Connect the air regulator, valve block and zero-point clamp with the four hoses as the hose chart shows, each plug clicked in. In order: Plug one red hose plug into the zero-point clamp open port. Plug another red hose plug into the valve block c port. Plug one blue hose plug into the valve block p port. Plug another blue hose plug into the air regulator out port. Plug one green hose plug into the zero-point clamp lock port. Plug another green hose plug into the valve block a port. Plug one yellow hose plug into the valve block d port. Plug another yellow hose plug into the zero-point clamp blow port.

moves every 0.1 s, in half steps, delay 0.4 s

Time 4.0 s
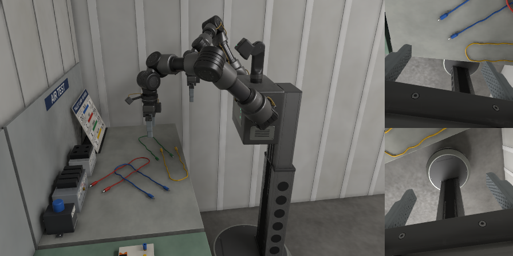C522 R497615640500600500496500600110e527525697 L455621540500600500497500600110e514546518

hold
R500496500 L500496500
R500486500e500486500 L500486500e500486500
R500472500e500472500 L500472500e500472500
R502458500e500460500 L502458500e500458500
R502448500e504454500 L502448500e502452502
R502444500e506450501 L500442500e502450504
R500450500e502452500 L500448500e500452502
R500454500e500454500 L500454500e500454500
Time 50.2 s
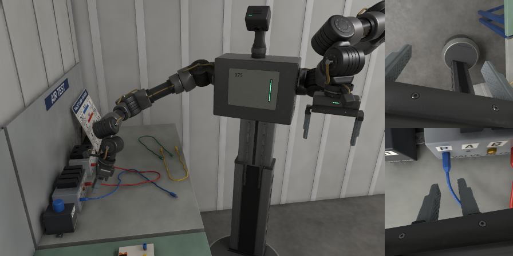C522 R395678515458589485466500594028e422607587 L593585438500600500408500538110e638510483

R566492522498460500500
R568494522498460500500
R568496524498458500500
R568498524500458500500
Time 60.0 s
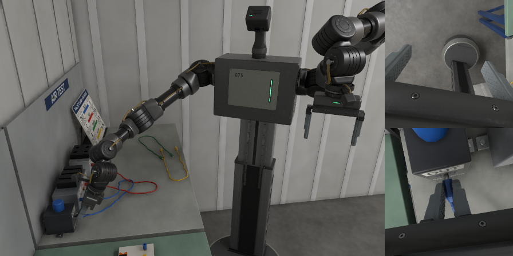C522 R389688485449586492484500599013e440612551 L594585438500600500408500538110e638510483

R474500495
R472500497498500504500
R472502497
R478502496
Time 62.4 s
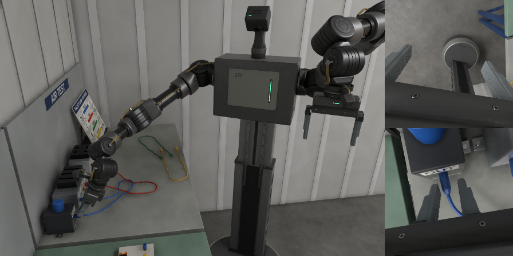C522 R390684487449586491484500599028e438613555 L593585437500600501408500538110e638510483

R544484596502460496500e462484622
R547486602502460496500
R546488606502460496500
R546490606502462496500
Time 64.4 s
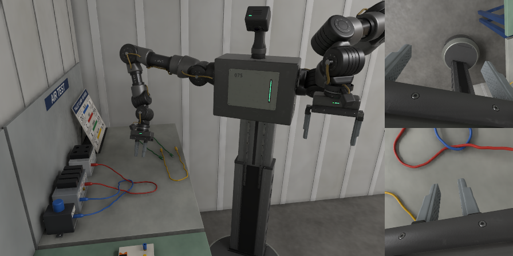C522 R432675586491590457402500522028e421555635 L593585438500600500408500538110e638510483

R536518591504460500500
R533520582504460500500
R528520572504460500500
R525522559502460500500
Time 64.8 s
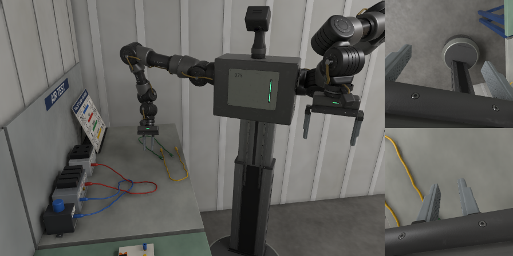C522 R440677607502590457400500495028e422554636 L593585438500600500408500538110e638510483

R521522549502460500500
R518522536504460500500
R511524523504460500500
R507520513502468500500
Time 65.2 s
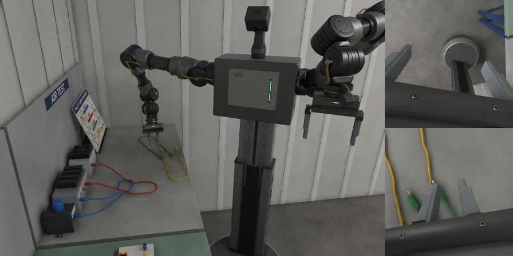C522 R447681623513591461405500468028e421558637 L593585438500600500408500538110e638510483

hold
hold
hold
R509522493502500502491
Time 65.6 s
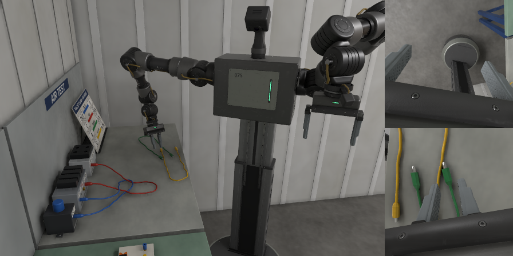C522 R450686630523592467418500443028e421561637 L593585438500600500408500538110e638510483

R516542486
R516548482
R510540487
R507528491
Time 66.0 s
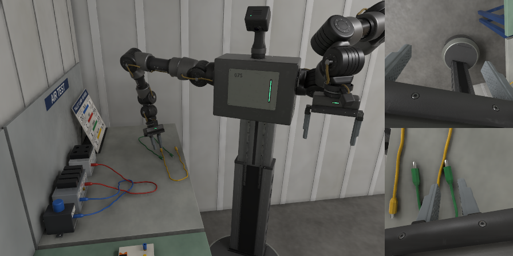C522 R450687630524592469420500440028e421562637 L593585438500600500408500538110e638510483

R505520493
R501510494
R497504494
R493498495
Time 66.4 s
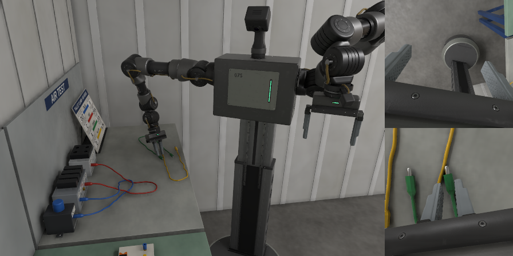C522 R453695627523592469420500440019e421570639 L593585438500600500408500538110e638510483

R491500495
R494502495
R500504496
R502506496
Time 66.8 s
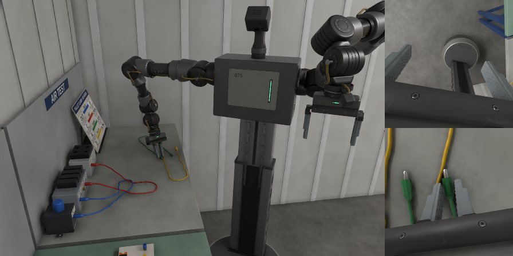C522 R453697626523592469420500440019e421572639 L593585438500600500408500538110e638510483

R502508498
R502506498
hold
hold
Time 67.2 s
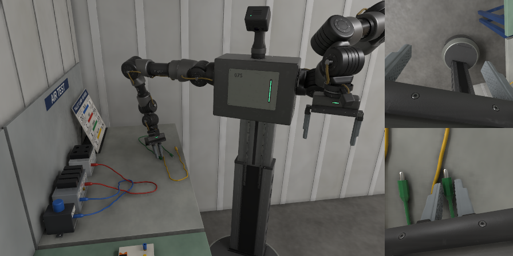C522 R452698625523592469420500440019e421572639 L593585438500600500408500538110e638510483

R500500500500500500481
hold
hold
hold
hold
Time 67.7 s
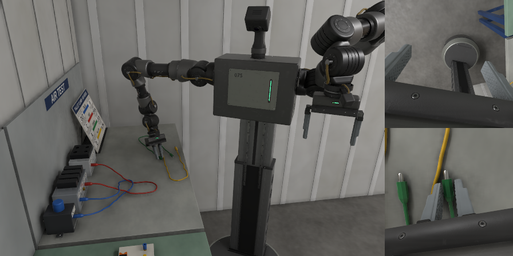C522 R452699625523592469420500440019e421574639 L593585438500600500408500538110e638510483

hold
R494478499500506500500
R488458497500516500500
R482452496500526500500
R479460494500536500500
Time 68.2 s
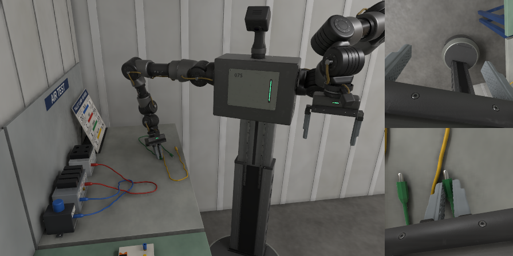C522 R452699625523592469420500440013e421574639 L593585438500600500408500538110e638510483

R471466493500540500500
R463468490500540500500
R459472487500540500500
R454474483500542500500
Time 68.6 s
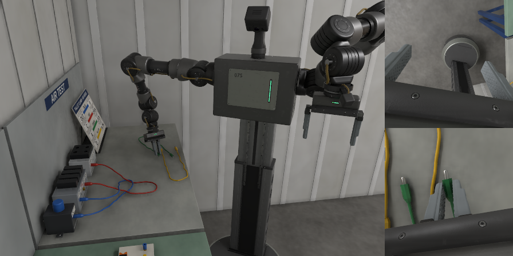C522 R449692624519592467413500450013e421568638 L593585438500600500408500538110e638510483

R450478480500542500500
R446480480498540500500
R442484479498540500500
R438486479500540502500
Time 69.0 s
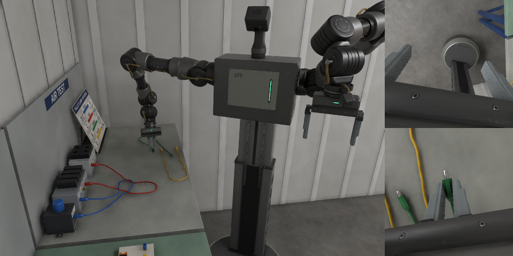C522 R442686622509592463403500477013e421562637 L593585438500600500408500538110e638510483

R436488477500542502500
R436492477500542500500
R434494476500540500500
R432496476500540500500
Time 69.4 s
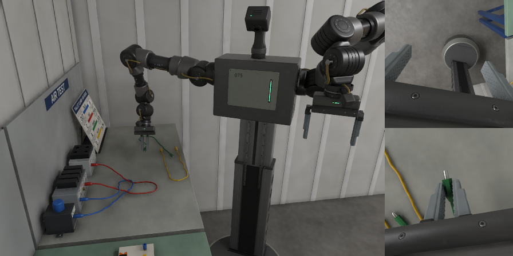C522 R431682618499592461400501505013e421557637 L593585438500600500408500538110e638510483

R432498476500542500500
R432500476502540500500
R434502476502540500500
R434504478500540500500
